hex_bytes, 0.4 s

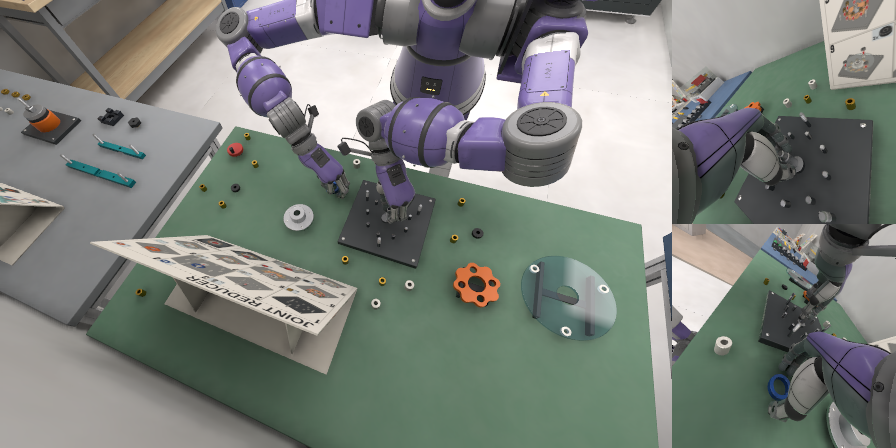R -63 682 492, 0 100 0, 75 0 -66, 49, tips 15 14 124, 24 78 125, 6 78 125, -10 40 66. L 81 646 383, 0 100 0, -43 0 90, 15, tips 16 -32 125, 23 -65 125, 6 -59 125, -10 -43 57. Base. Camera 696, -7 88 48, 100 8 0

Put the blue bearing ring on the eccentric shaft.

7F78008198008008007E380080080080080080080D80880A80080080076A6966B18008079059B67FE87980080078B7FF7FF7787FF80181685F800800800
